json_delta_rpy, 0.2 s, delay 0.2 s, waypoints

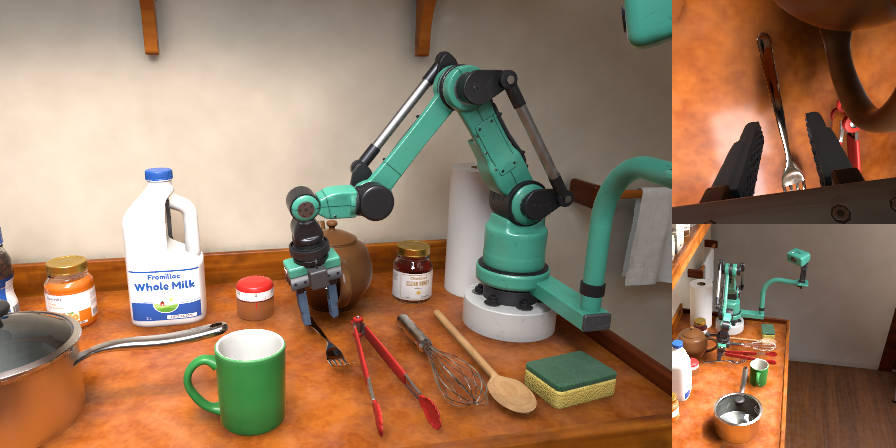R 309 -4 43, -15 -15 -98, -98 -12 17, 33. Camera 437 771 395, -19 -95 -26, -98 19 0

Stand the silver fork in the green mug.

{"arm": {"position": {"x": -0.1, "y": -0.4, "z": -0.1}, "rotation": {"roll": 0.6, "pitch": -0.1, "yaw": 0.1}}}
